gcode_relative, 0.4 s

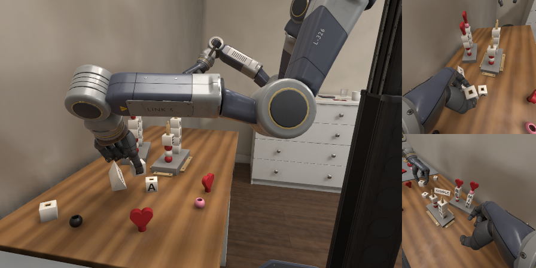R 471 -197 203, -17 37 -91, 91 42 0, 27, tips 15 18 124, 15 76 125, 6 43 74, -10 41 66, -22 39 60. L 509 223 87, -30 -26 -92, -67 74 0, 14, tips 15 -25 124, 15 -65 125, 7 -44 65, -10 -41 58, -21 -41 52. Base. Camera 262 718 321, 18 -94 -28, -98 -19 2

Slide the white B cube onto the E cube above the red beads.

T1 G91 G1 X-0.2 Y-0.4 Z0.0 A0.0 B0.0 C0.0 S26.9
T2 G91 G1 X-5.9 Y-54.9 Z49.5 A-0.1 B0.1 C15.0 S0.0
T2 M100 (middle) 0.1 -1.0 -1.5
T2 M100 (ring) -1.0 -0.8 -0.4
T2 M100 (little) -0.1 -0.3 -1.0
